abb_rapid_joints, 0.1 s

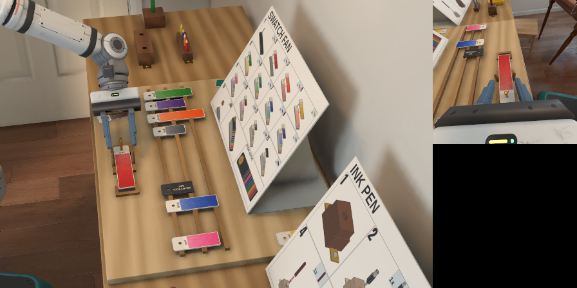R joints -26 17 108 128 -74 123, 539 42 60, 22 -73 -64, -96 -28 -1, 45. Torso joints 300. Camera 861 -1154 1003, -7 79 -61, 100 9 0
MoveAbsJ [-25.5,16.5,108.0,128.3,-74.3,123.3], vmax, fine, tool0;
g_MoveTo 44.8;
Set_torso [299.6];

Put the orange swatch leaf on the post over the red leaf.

MoveAbsJ [-26.8,13.5,108.2,126.5,-72.3,118.2], vmax, fine, tool0;
